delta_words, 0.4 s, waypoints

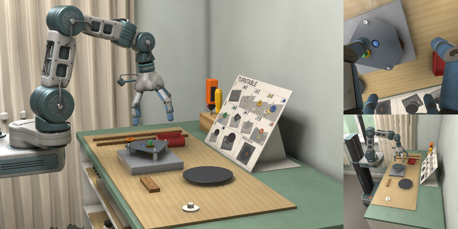R -73 412 1891, 12 99 1, 70 -9 70, 148, tips 0 -84 158, 84 0 158, 0 84 158, -83 0 158. Base. Camera 578, 0 21 98, 100 2 0

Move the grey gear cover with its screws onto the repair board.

R left 19 down 23 near 55 tipnear 2 ccw 18 tipleft 6t500501500i500500500m500500500r500500500 B500500500
